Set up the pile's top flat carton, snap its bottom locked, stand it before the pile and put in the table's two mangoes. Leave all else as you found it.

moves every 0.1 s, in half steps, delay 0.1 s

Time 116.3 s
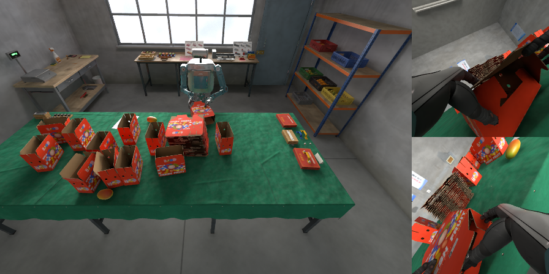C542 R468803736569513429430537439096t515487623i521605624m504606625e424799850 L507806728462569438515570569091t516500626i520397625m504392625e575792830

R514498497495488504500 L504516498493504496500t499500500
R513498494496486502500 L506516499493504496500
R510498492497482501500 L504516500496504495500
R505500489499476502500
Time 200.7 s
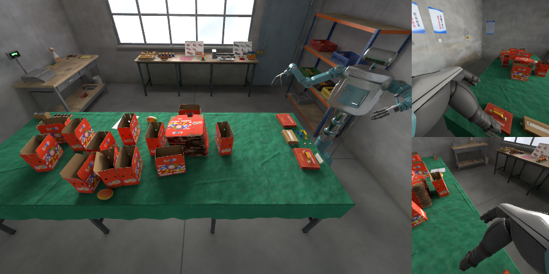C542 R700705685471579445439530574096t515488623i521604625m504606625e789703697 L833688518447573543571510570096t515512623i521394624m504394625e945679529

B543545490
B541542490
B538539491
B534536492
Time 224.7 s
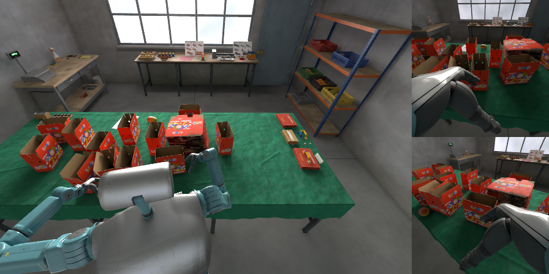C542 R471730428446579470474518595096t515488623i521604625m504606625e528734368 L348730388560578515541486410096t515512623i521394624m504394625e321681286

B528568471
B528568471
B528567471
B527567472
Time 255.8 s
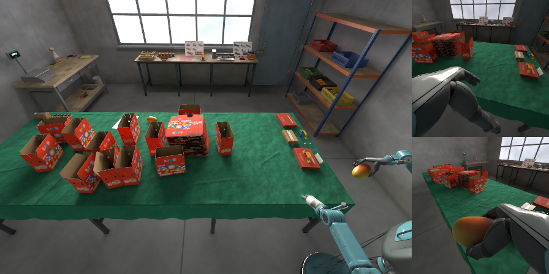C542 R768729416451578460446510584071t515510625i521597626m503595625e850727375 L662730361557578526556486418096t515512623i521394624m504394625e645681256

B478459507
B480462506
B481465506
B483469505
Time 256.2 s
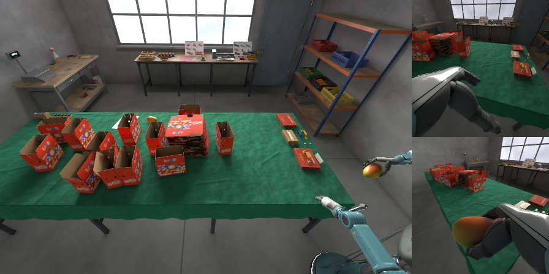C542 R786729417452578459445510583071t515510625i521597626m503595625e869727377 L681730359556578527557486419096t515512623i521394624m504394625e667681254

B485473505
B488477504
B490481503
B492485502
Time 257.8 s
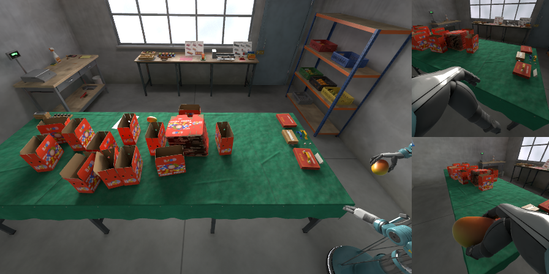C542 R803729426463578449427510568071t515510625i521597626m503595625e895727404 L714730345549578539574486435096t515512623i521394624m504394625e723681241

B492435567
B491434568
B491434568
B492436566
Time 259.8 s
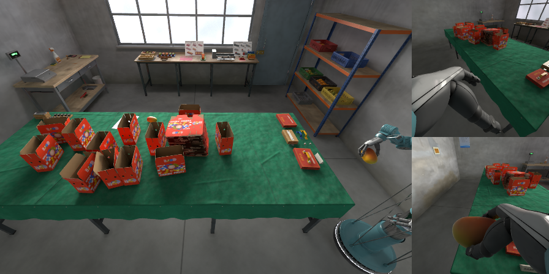C542 R803729452494578437403510522071t515510625i521597626m503595625e892727482 L766730339523578558597486481096t515512623i521394624m504394625e830681253

B498472508
B497469508
B497466509
B497463510
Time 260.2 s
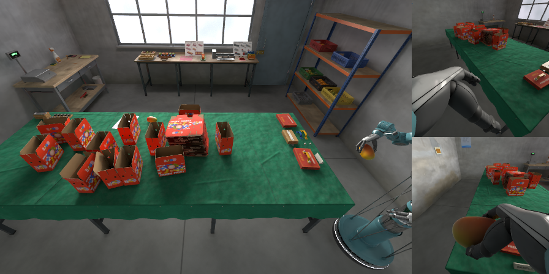C542 R805729463495578437402510520071t515510625i521597626m503595625e894727493 L772730348521578559598486483096t515512623i521394624m504394625e837681264

B497461511
B497458512
B496455513
B496452514
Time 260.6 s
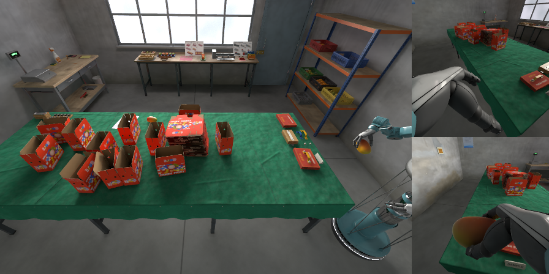C542 R808729477497578437402510516071t515510625i521597626m503595625e896727510 L779730361519578559598486487096t515512623i521394624m504394625e846681278

B496449514
B496446515
B496444515
B496442516
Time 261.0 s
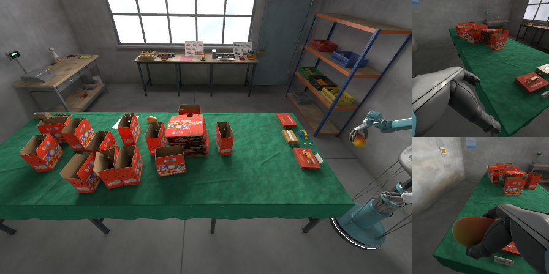C542 R812729495500578437401510512071t515510625i521597626m503595625e897727531 L787730378516578560599486491096t515512623i521394624m504394625e858681298

B495441517
B495439517
B495436517
Rt500515499m502492501 B495434518
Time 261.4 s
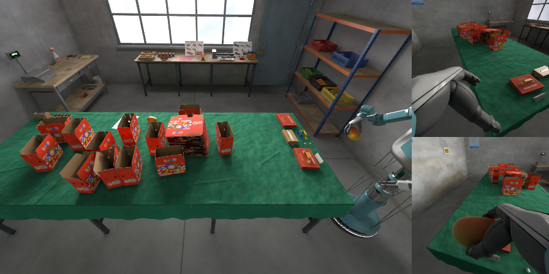C542 R815729516503578437401510507071t515510625i521597626m503595625e898727556 L796730398513578561599487496096t515512623i521394624m504394625e871681321

B495433519
B495432519
B495430520
B495429520
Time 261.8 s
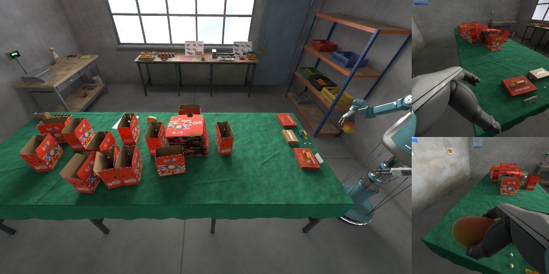C542 R816729540507578438400510501071t514510625i521597626m504596626e897727585 L805730421509578562599486502096t515512623i521394624m504394625e884681349

B495428520
Rt502515499 B495428520
B495427520
B495426520
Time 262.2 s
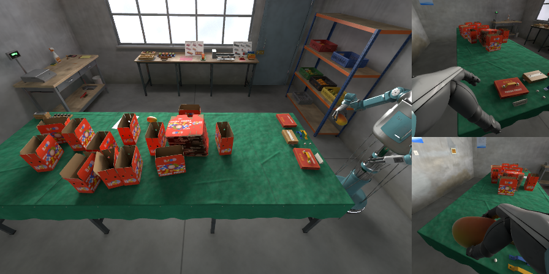C542 R816729566511578438401510495071t514510625i521597626m504596626e895727615 L813730446506578562599487508096t515512623i521394624m504394625e896681379

B494426521
B494426521
B495425521
B495425521
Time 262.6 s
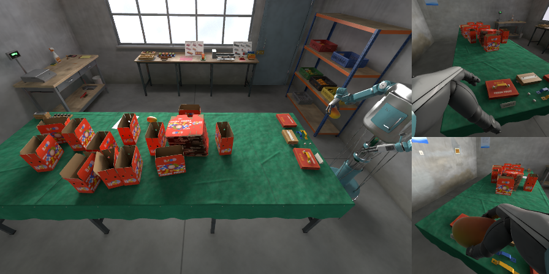C542 R815729592515578439401510488071t514510625i521597626m504596626e890727647 L819730473501578562598487515096t515512623i521394624m504394625e906681410

Rt503515499m500492500 B495426521
B495427520
Rt503516499i499493501m500491500 B494427520
B494427520
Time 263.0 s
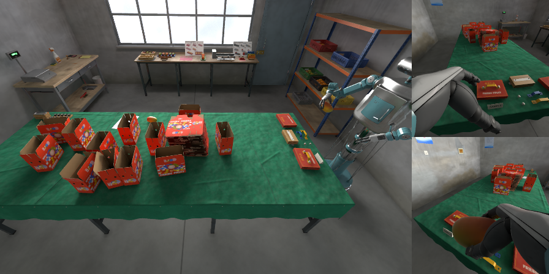C542 R812729618519578440402510482071t516510625i521597626m504596626e883727677 L823730499498578562597486521096t515512623i521394624m504394625e915681443

B495428520
Rt501516499 B495430520
B495431519
B495432519
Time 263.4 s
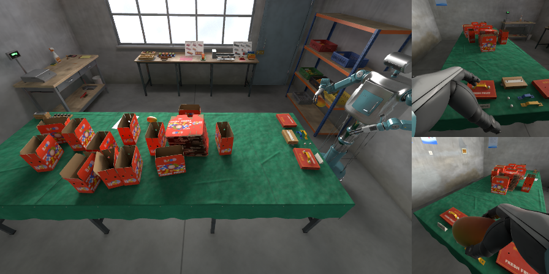C542 R807729643523578441403510476071t516510625i520597626m503595626e874727707 L826730525494578562595486527096t515512623i521394624m504394625e921681475

B495433518
Rt500516498 B495435518
B495437518
B496439517
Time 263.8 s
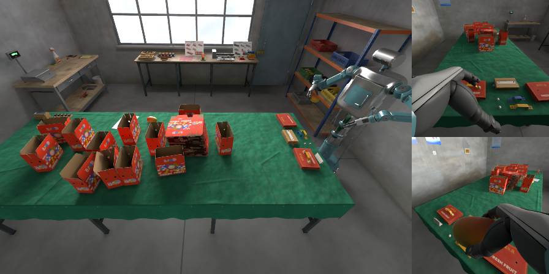C542 R802729666526578443405510470071t516510625i520597626m503595626e865727734 L827730549490578561594487532096t515512623i521394624m504394625e925681505

B496441516
B495443516
B495445516
B496447515
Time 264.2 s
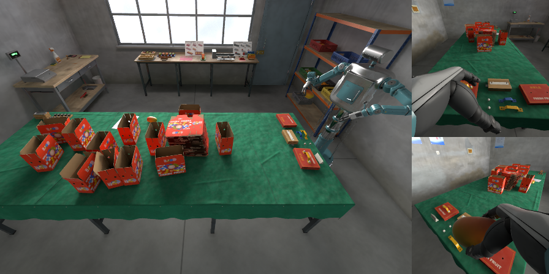C542 R795730686529578444407510466071t515510625i520597626m503595626e855727757 L827730571487578561592486537096t515512623i521394624m504394625e927681532

B496450514
B496453513
B497455512
B497458511
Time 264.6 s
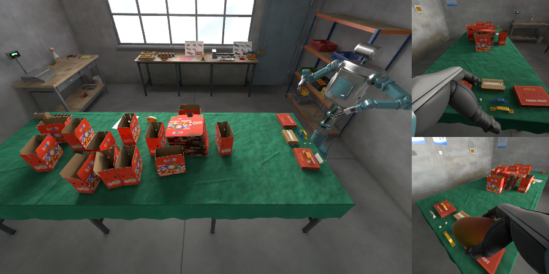C542 R790729702531578445408510462071t515510625i520597626m503595626e846727777 L826730588484578560590486541096t515512623i521394624m504394625e927681554

B497461511
B497464510
B497467509
B497470508
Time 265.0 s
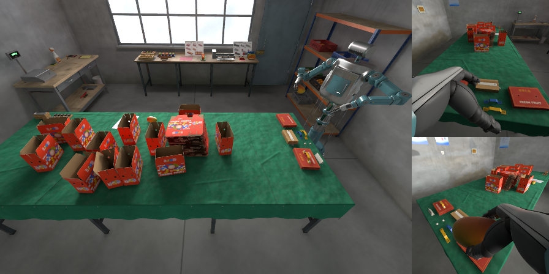C542 R785729715533578446409510459071t515510625i520597626m503595626e838727792 L825730602483578560589486544096t515512623i521394624m504394625e927681572

B498474508
B498477507
B498480506
B499483504
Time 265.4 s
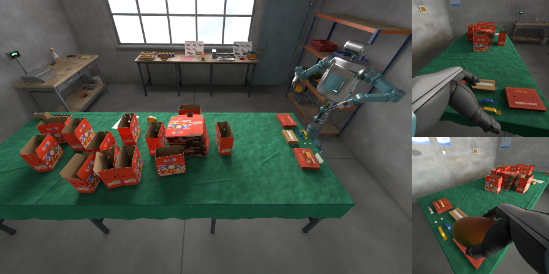C542 R781729723534578447410510457071t515510625i520597626m503595626e833727802 L824730612481578559588486546096t515512623i521394624m504394625e927681584

B499486503
Rt500516499i500493501m502491500 B499490503
B499493502
hold
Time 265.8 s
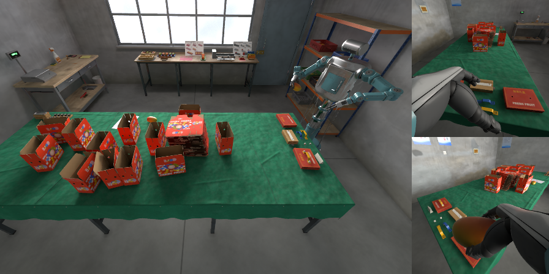C542 R779730727535578447411510456071t515510625i521597626m504595626e830727807 L823730616481578559587486547096t515512623i521394624m504394625e926681591

B500497503
B501490509
B502480517
B503471526
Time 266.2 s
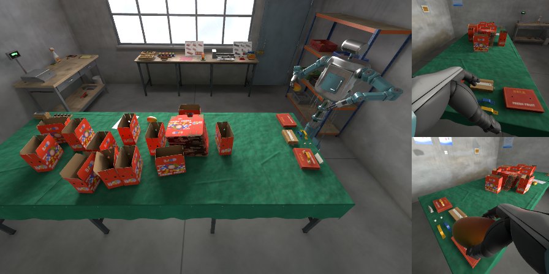C542 R778729727536578448412510454071t514510625i521597626m504595626e827727808 L824730617479578559587486548096t515512623i521394624m504394625e927681594

B504462534
B505454540
B507448546
Rt502516499 B508442551
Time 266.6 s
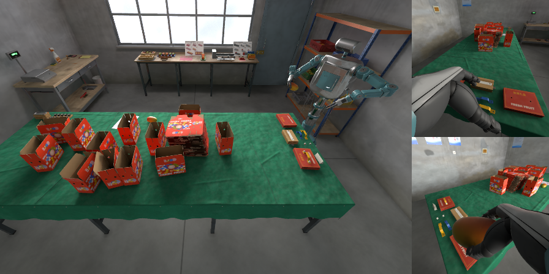C542 R769729730541578453417510445071t514510625i521597626m504595626e811727815 L827730625473578556581487558096t515512623i521394624m504394625e931681611

B508438555
B508436557
B509434559
B509434559
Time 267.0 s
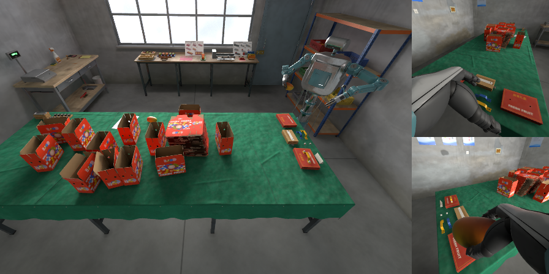C542 R754729732549578460428510431071t514510625i521597626m504595626e782727822 L829730639464578551570487571096t515512623i521394624m504394625e934681641

B509436558
B508439555
Rt503516499 B507443551
B506448546
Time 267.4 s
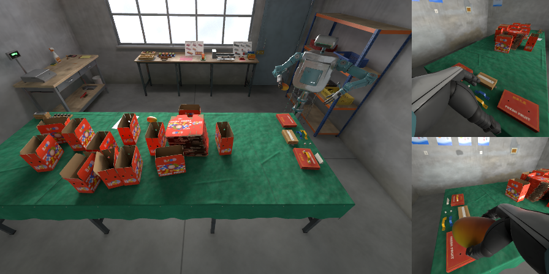C542 R738729730555578470441510420071t514510625i521597626m504595626e750727824 L829730652455578543556487582096t515512623i521394624m504394625e932681674

B506455540
B505462533
B503471526
B502480518
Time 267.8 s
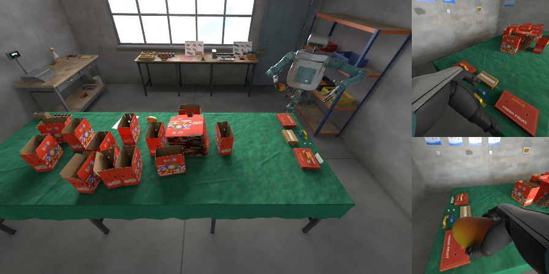C542 R728730728558578476451510413071t516510625i521597626m504595626e727727822 L827730660451578538546486588096t515512623i521394624m504394625e927681696

B501490509
B500497503
B500497501
B500493503
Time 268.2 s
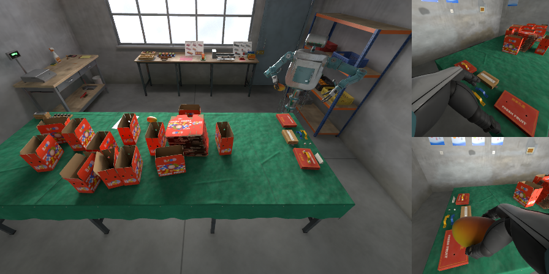C542 R726729727559578478454510412071t516510625i521597626m504595626e721727821 L827730662450578537544486589096t515512623i521394624m504394625e925681702

B500489505
Rt500516498 B501485506
B502481507
B502477509
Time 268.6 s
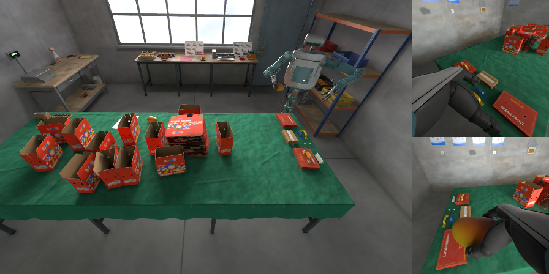C542 R723729728559578479455510411071t516510625i521597626m504595626e716727822 L824730665449578536542487590096t515512623i521394624m504394625e922681705

B502473511
B502470513
B502467514
B502464515
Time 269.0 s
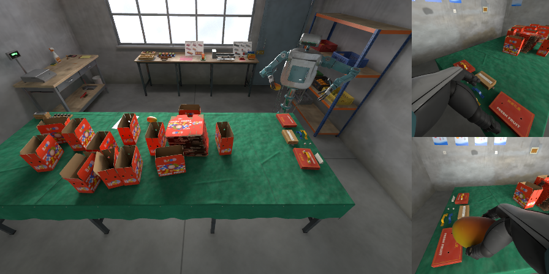C542 R714729730560578481458510410071t515510625i521597626m504595626e705727823 L818730670448578534539486591096t515512623i521394624m504394625e915681714

B503460516
B503457517
B504454519
B504452520
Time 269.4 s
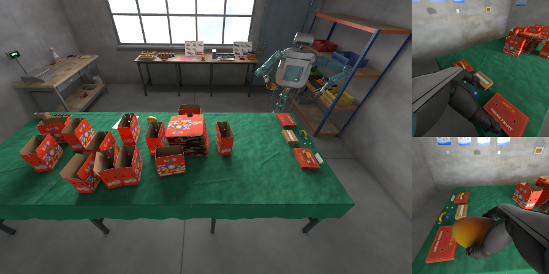C542 R701729732561578484463510408071t515510625i521597626m504595626e688727825 L807730678446578531534486593096t515512623i521394624m504394625e903681726

B504449521
B504446522
B505443524
B505441525
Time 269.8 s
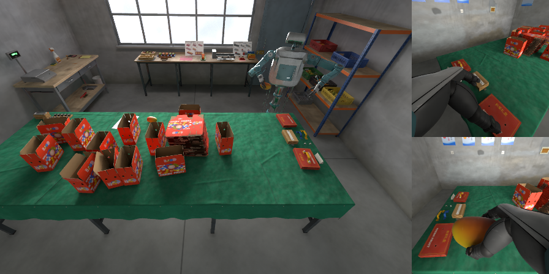C542 R684729734562578488469510405071t515510625i521597626m504595626e665727826 L794730687444578528528486595096t515512623i521394624m504394625e886681741

B505439525
B505437526
B506434527
B506433528
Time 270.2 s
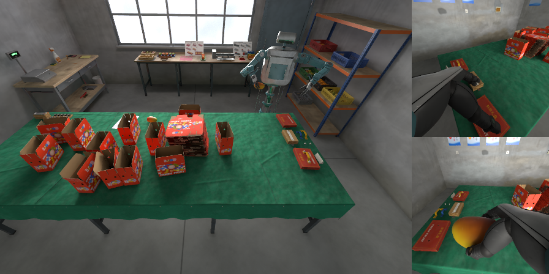C542 R664729734562578493477510403071t515510625i521597626m504595626e638727824 L777730696442578523520487597096t515512623i521394624m504394625e865681757

Rt502516499 B506432528
B506430529
B506429529
B506428530
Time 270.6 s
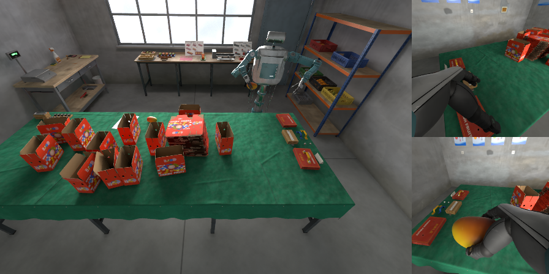C542 R641729733563578499485510402071t515510625i521597626m504595626e608727821 L758730705440578518512486598096t515512623i521394624m504394625e840681774

B506427530
B506427530
B507426530
B507426531
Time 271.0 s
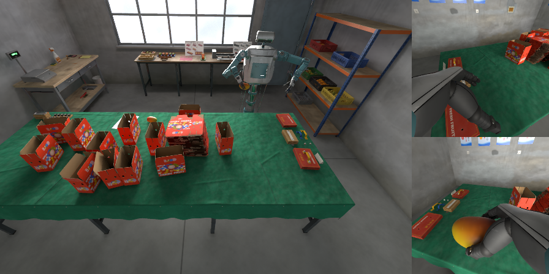C542 R618729730563578504495510401071t515510625i521597626m504595626e577727814 L736730713439578512502487599096t515512623i521394624m504394625e812681789

B507426531
B506426531
B506427530
B506427530
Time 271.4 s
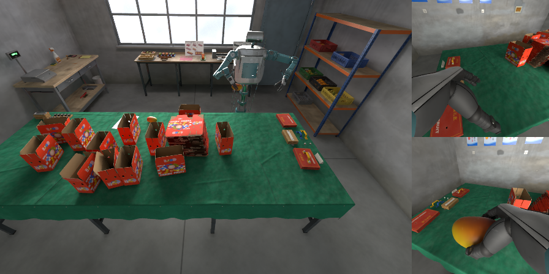C542 R594729724562578510504510401071t515510625i521597626m504595626e545727804 L714730719438578506493486599096t515512623i521394624m504394625e782681801

B506428530
B506429529
B506430529
B506431528
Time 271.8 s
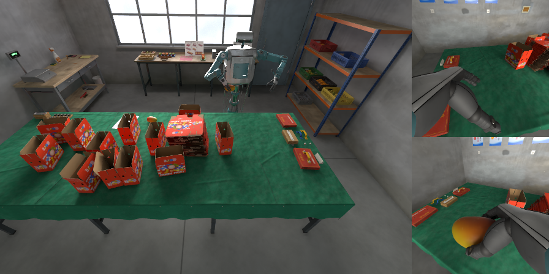C542 R572729716561578516513510401071t515510625i521597626m504595626e516727791 L691730722438578500484487598096t515512623i521394624m504394625e752681811

B506433528
B506435527
B506437526
B505438525
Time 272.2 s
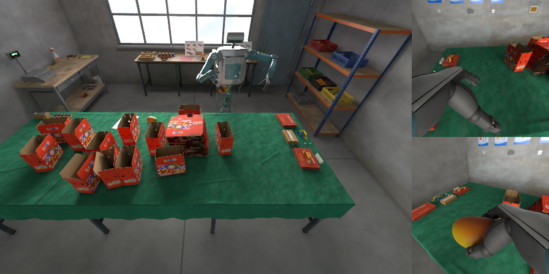C542 R552729707559578521522510403071t515510625i521597626m504595626e490727777 L671730723438578495475487596096t515512623i521394624m504394625e723681817

B505440525
B504443524
B504446522
B504448521
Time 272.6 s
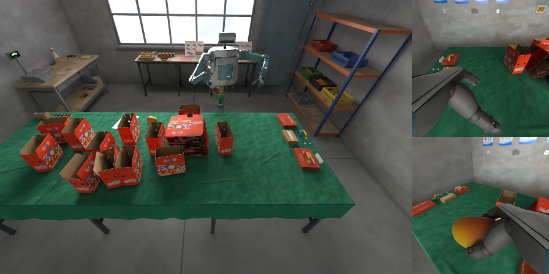C542 R535729698557578526529510405071t515510625i521597626m504595626e467727762 L652730723439578490468486594096t515512623i521394624m504394625e697681820

B504451520
B504454519
B503457518
B503460517
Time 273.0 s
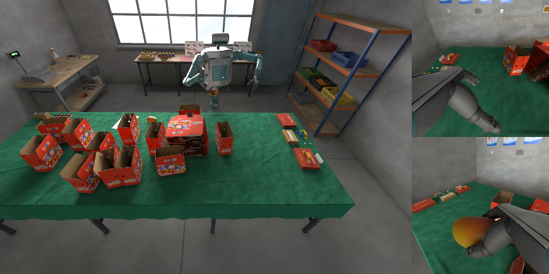C542 R522729689556578529535510407071t515510625i521597626m504595626e450727749 L637730721439578487463486592096t515512623i521394624m504394625e675681821

B503463515
B503467514
B502470512
B501474511
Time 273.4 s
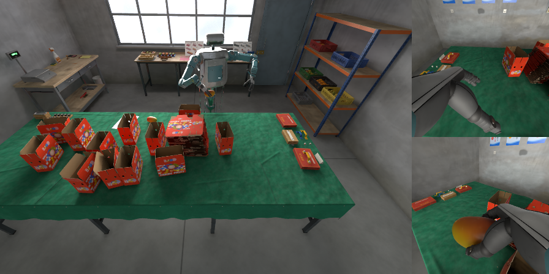C542 R513730682554578532539510409071t515510625i521597626m504595626e437727738 L626730720440578484458486590096t515512623i521394624m504394625e659681821

B501477510
B502481508
B501485506
B501488505
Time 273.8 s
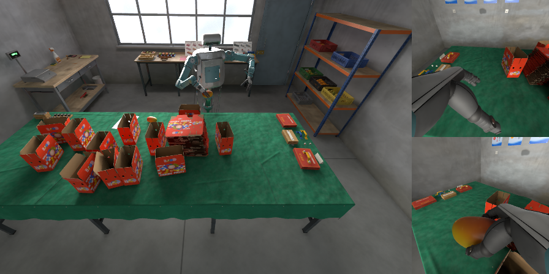C542 R507729678554578533542510410071t515510625i521597626m504595626e430727731 L620730719440578482456487589096t515512623i521394624m504394625e649681821

B500492503
B500496501
hold
hold
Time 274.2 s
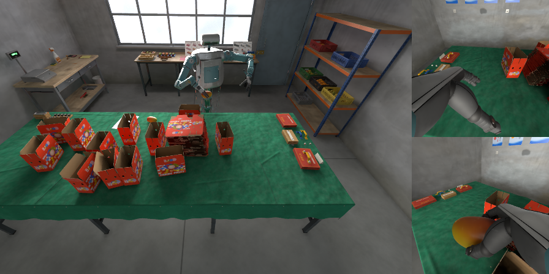C542 R506729677553578534542510410071t515510625i521597626m504595626e427727729 L618730718441578482455486588096t515512623i521394624m504394625e645681821

hold
hold
hold
hold
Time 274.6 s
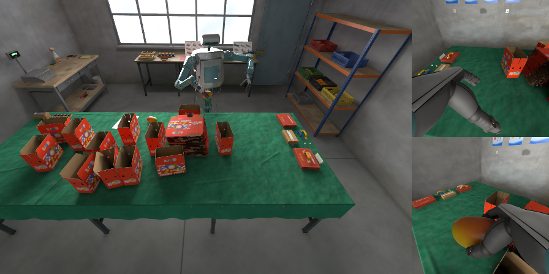C542 R506729677553578534542510410071t515510625i521597626m504595626e427727729 L618730718440578482455486588096t515512623i521394624m504394625e645681821

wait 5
Rm500491499
hold
hold
hold
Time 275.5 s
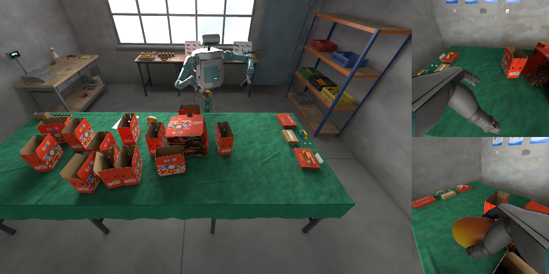C542 R506729677553578534542510410071t515510625i521597626m503595626e427727729 L618730718440578482455486588096t515512623i521394624m504394625e645681821

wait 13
Rt500516498
hold
hold
hold
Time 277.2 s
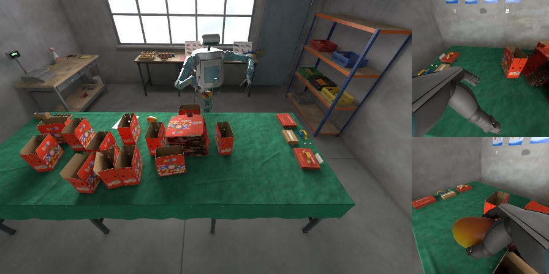C542 R506729677553578534542510410071t515510625i521597626m503595626e427727729 L618730718440578482455486588096t515512623i521394624m504394625e645681821

hold
hold
B498496503
B493489510
B487481517
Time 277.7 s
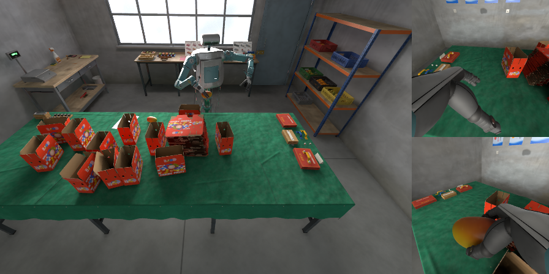C542 R506729677553578534543510410071t514510625i521597626m503595626e426727728 L618731719440578481455486588096t515512623i521394624m504394625e644681821

B482473525
B477465532
B473458537
B470452542
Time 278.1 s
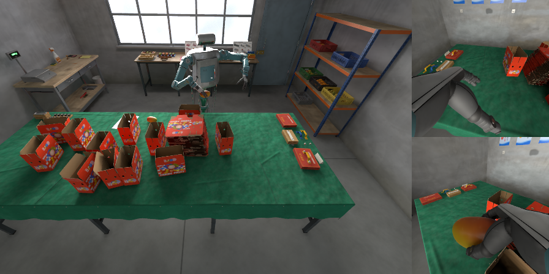C542 R500729680550578538550510414071t514510625i521597626m503595626e418727725 L608730731442578476447486584096t515512623i521394624m504394625e629681833

B468448546
B466445549
B466444550
B466444550
